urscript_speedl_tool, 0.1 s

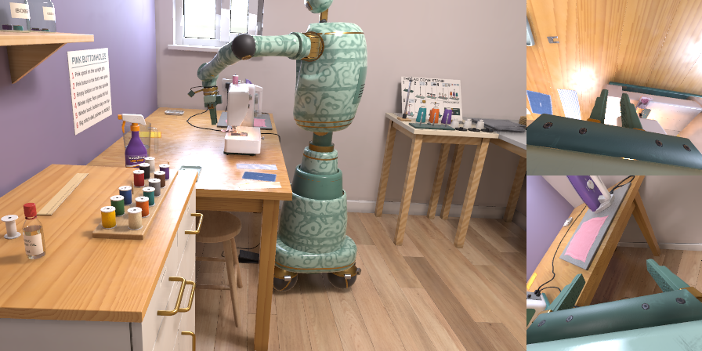R 281 444 2362, -70 49 52, 71 40 58, 110. L -196 376 1786, 15 99 -1, 5 0 100, 23. Base. Camera 1278, 2 33 94, 100 -6 0

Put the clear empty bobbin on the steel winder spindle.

speedl(in_tool([0.000, 0.000, 0.000, 0.00, 0.00, 0.00]), a=5) # right
rq_move(0) # right
speedl(in_tool([0.026, -0.203, 0.029, 0.08, 0.44, 0.06]), a=5) # left
rq_move(202) # left
set_base([0.000, 0.000, 0.00])
